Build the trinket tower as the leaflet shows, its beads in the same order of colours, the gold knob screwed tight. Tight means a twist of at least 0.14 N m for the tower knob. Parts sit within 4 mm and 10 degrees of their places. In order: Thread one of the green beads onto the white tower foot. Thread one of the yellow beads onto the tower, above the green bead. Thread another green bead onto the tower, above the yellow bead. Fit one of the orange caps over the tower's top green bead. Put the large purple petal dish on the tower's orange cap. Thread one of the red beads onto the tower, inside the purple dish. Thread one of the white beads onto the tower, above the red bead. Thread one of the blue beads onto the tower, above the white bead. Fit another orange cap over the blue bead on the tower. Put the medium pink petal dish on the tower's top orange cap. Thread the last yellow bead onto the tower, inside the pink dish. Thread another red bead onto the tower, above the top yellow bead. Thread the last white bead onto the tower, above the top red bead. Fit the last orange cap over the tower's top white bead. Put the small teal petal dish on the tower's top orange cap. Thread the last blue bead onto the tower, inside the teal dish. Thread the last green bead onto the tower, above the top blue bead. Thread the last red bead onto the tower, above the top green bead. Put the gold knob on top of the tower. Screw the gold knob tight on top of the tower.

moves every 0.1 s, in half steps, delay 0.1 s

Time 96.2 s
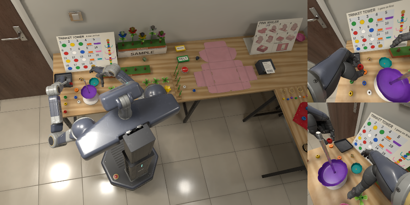C566 R423879453472593475434500575096t515473615i522620616m504620616r488621613l472617593e515874419 L382873439538591518541501409008t516470624i516437626m506456566r490458559l478459553e381859334

L549426491499534499500t501493498e466462523
L551426491499536499500t501494499i500505499e469460528
R503498500 L550424492500536500500t501495499i500504499e472458531
L550426492500534500500i501505499m500500501r500500501l500500501e474456534
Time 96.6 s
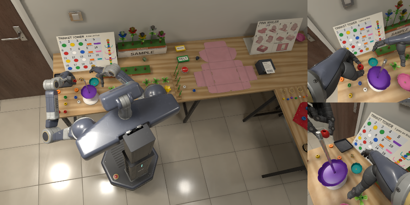C566 R423879453472593475434500575096t515473615i522620616m504620616r488621613l472617593e515874419 L393855437541591505513500401009t516470625i515436626m506456566r490458558l479459553e374850340

L549428491499532499500t501494498i501506498e479458536
L541440492500528497500t500496499i500505499e485464530
L530456494501520499500i500505499m500500501
L516476496500512500500r500500501
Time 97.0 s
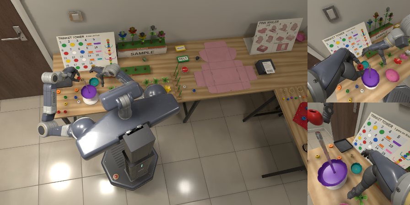C566 R423879453472593475434500575096t515473615i522620616m504620616r488621613l472617593e515874419 L401844435542591498495500400009t516470624i515436626m506456567r490458559l479459554e370842346

Lm500500501
hold
hold
hold
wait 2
